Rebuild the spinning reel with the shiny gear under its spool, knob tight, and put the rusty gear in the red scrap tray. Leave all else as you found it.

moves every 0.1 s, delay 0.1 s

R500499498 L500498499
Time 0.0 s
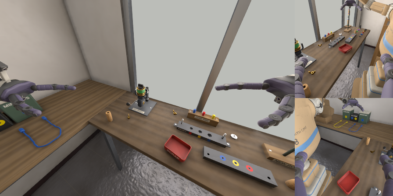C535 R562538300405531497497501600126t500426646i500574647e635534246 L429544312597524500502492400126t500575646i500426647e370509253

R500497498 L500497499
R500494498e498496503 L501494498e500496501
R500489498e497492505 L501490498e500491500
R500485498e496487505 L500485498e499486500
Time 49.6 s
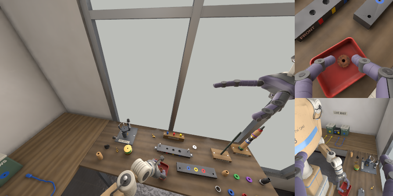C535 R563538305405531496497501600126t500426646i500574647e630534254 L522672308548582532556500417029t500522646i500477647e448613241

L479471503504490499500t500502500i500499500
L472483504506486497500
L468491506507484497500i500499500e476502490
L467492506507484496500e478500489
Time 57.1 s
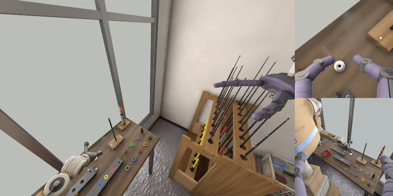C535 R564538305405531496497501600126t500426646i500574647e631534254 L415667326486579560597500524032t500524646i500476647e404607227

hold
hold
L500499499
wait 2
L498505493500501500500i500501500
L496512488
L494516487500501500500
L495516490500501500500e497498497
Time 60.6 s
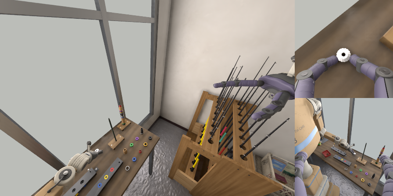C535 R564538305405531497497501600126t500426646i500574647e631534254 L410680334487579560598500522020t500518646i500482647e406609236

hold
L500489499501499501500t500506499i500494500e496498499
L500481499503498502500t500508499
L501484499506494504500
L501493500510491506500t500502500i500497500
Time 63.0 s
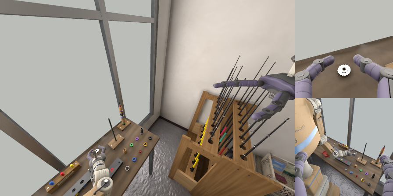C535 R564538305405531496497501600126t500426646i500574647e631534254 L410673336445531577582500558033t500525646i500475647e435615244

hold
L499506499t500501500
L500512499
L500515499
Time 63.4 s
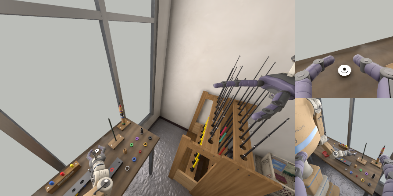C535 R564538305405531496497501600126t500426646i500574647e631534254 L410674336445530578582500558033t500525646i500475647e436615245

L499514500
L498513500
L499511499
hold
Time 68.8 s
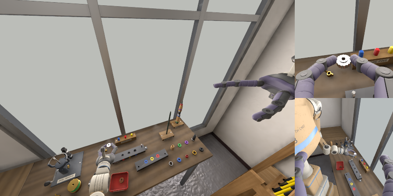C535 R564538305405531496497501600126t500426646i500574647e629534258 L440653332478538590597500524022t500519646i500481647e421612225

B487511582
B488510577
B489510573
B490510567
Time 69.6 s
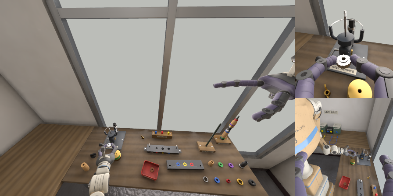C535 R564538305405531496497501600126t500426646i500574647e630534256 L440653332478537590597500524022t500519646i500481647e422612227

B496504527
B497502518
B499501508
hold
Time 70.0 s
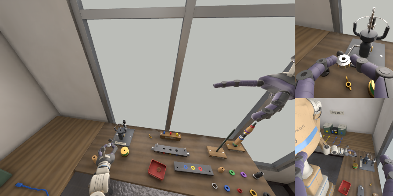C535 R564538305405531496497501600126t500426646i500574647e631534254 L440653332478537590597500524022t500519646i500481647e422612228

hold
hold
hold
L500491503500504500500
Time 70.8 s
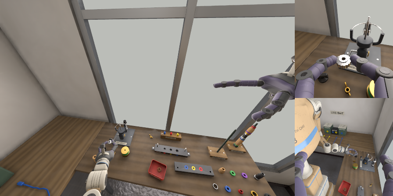C535 R564538305405531497497501600126t500426646i500574647e631534255 L441646336488536592599500513022t500519646i500481647e413611231

L506465522504516500500
L510471530504513500500
L514480538503508500500e493499537
L516490540502504500500
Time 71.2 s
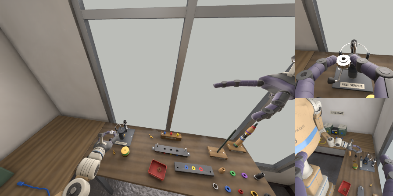C535 R564538305405531497497501600126t500426646i500574647e631534255 L445634345505532594600500495022t500519646i500481647e404608237

L515496537t500494498i500507498
L511503527i500509498
L508506518t500493498i500510497
L503505508i500511497
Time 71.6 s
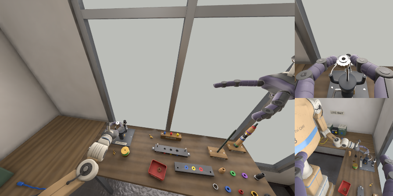C535 R564538305405531497497501600126t500426646i500574647e631534254 L451632360508531595600500492021t500519646i500481647e409610250

L501501502i500509497
Lt500496498i500506498
hold
hold
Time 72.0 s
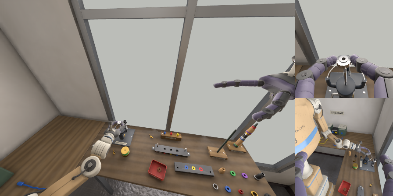C535 R564538305405531497497501600126t500426646i500574647e631534254 L452634363508531595600500491021t500518646i500481647e411610252

L499501498i500507498
L500503497
L500505497
L500505497
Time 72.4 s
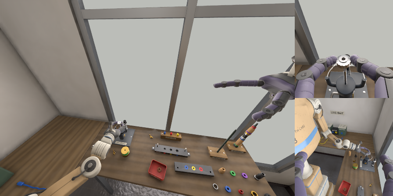C535 R564538305405531496497501600126t500426646i500574647e631534254 L452635362508531595600500491022t500519646i500481647e411610252

L500505498
L500505498
L499504499
L499505499
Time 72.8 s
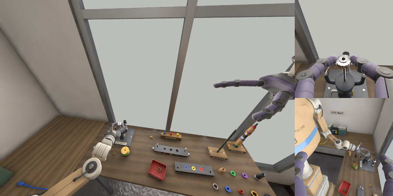C535 R564538305405531496497501600126t500426646i500574647e631534254 L452637362508531595600500491022t500519646i500481647e412611251

L499505499
L500505499
L499505499
L499504499
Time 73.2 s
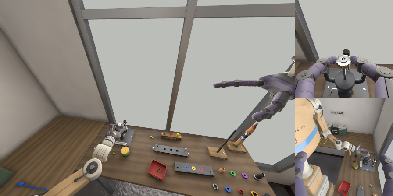C535 R564538305405531496497501600126t500426646i500574647e631534254 L452640362508531595600500491022t500519646i500481647e412611251

L499504499
L499505499
L499505499
L499505499
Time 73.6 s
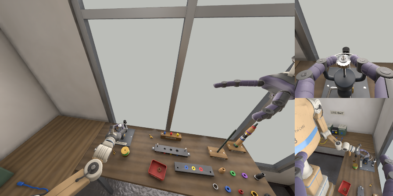C535 R564538305405531496497501600126t500426646i500574647e631534254 L452643362508531595600500491022t500519646i500481647e413611251

L499505499
L500505499
L500505499
L499505499
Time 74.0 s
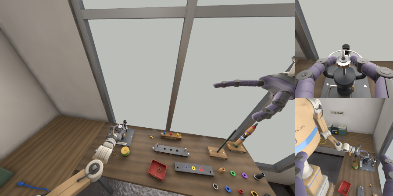C535 R564538305405531496497501600126t500426646i500574647e631534254 L452645362508531595600500491022t500519646i500481647e414611251

L499504499
L499504499
L499505499e500499504
L499505499
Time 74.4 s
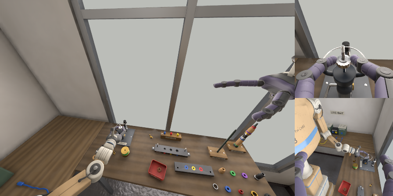C535 R564538305405531496497501600126t500426646i500574647e631534254 L452648362508531595600500491022t500519646i500481647e415611252

L499505499
L500504499
L500504499
L499505499
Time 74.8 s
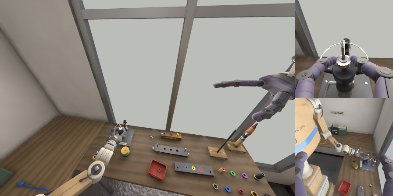C535 R564538305405531496497501600126t500426646i500574647e631534254 L452650362508531595600500491022t500519646i500481647e415612252

L499505499
L499505499
L499505499
L499504499
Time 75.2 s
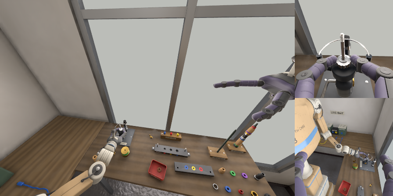C535 R564538305405531496497501600126t500426646i500574647e631534254 L452653362508531595600500491022t500519646i500481647e416612252

L499504499
hold
hold
L499499499t500495499i500508497
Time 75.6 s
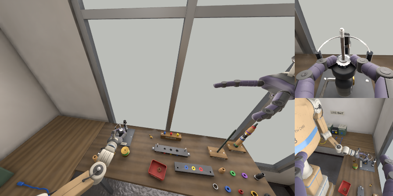C535 R564538305405531497497501600126t500426646i500574647e631534254 L452654362508530595600500491021t500519646i500481647e417612253

hold
hold
hold
hold
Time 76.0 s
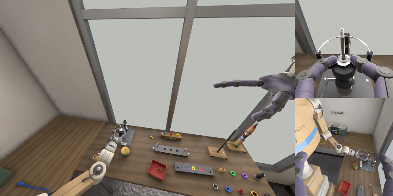C535 R564538305405531496497501600126t500426646i500574647e631534254 L452654362508531595600500491021t500519646i500481646e417612252

hold
L499498499t500497499i500505498
Lt500499500i500501500
Lt500502500i500498500
L499497497t500504500i500496500
L498493491497500500500t500504500i500496500
L496488483493500500500t500504500i500498500
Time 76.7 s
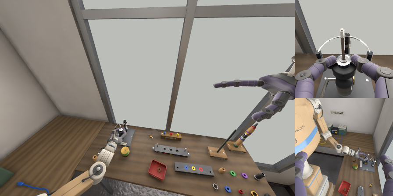C535 R564538305405531496497501600126t500426646i500574647e631534254 L452654362508531595600500491025t500521647i500479647e416612252

L495486477491500501500t500502500i500499500
L495488476490500501500
L497493484
L499497493
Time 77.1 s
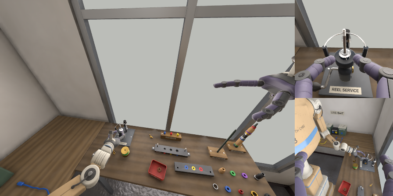C535 R564538305405531496497501600126t500426646i500574647e631534254 L451650354508542590600500491031t500524647i500477647e410611246

L499499499500500500500
hold
hold
L502500495496501501500t500505500i500494500
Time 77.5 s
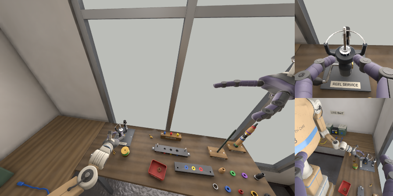C535 R564538305405531496497501600126t500426646i500574647e631534254 L450649352508544589600500491031t500524647i500477647e409610245

L505503490492502502500t500517500i500482500
L508506486488503503500t500517500i500482500
L510508484485504503500
L511509482483505503500t500505499
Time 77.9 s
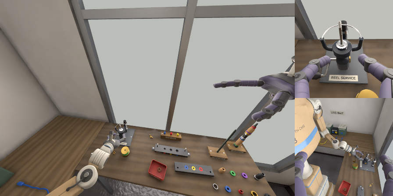C535 R564538305405531496497501600126t500426646i500574647e631534254 L452651349509553585599501489057t500537647i500464647e409610245

L511509481483505503500e498499509
L512509481483506503500
L512509482483506503500
L510509483483506503500
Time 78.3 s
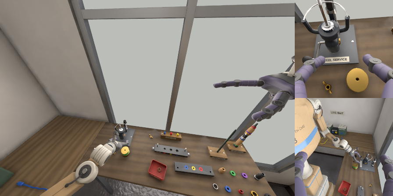C535 R564538305405531496497501600126t500426646i500574647e631534254 L458656340512573567598502480067t500542646i500458647e409610248

L510508484485505502500
L508506487488504501500
L506504490491503500500
L503502494495502500500
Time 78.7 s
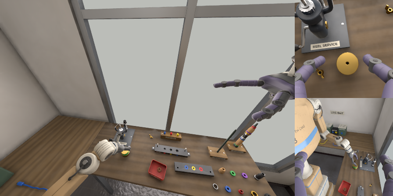C535 R564538305405531496497501600126t500426646i500574647e631534254 L461660335513584552597501474067t500542646i500458647e416612247

hold
hold
hold
L499508500
L500517500
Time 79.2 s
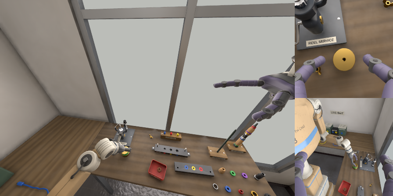C535 R564538305405531496497501600126t500426646i500574647e631534254 L462661333514587548596500473068t500542646i500458647e420613247

L499521500e492497508
L499520500
L499518499
L500516498
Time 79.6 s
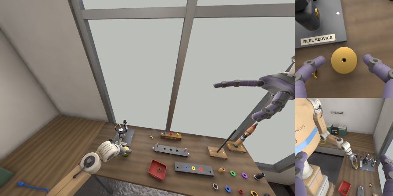C535 R564538305405531497497501600126t500426646i500574647e631534254 L462670334514587548596500473068t500542646i500458647e417612249

L499509499
hold
L499499499
hold
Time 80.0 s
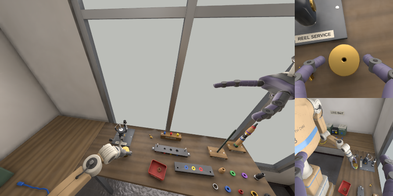C535 R564538305405531496497501600126t500426646i500574647e631534254 L462674334514587548596500473068t500542646i500458647e417612249

L500499499
Le510503497
Le519505491
Le524505487
Lt500495500i500505500e521503490
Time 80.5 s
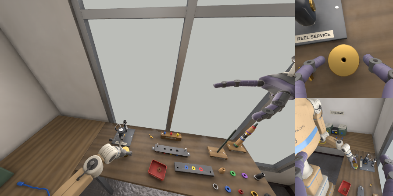C535 R564538305405531496497501600126t500426646i500574647e631534254 L462674334514587548596500473068t500542646i500458647e420613247

hold
Lt500495500i500505500
Lt500495500i500505500
Lt500495500i500505500
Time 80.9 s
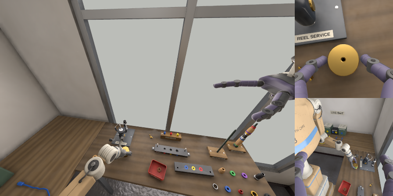C535 R564539305405531496497501600126t500426646i500574647e631534254 L462674334514587548596500473058t500538646i500463647e425614244

Lt500495500i500505500
Lt500495500i500505500
Lt500495500i500505500
Lt500500501i500501500
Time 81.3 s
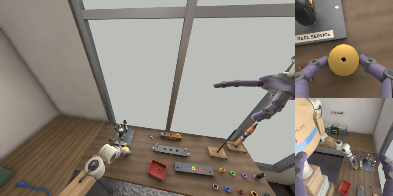C535 R564539305405531496497501600126t500426646i500574647e631534254 L462674334514587548596500473048t500532646i500468647e425614244

Lt500493499i500511498
Lt500485496i500524493
Lt500477492i500533488
L499494499
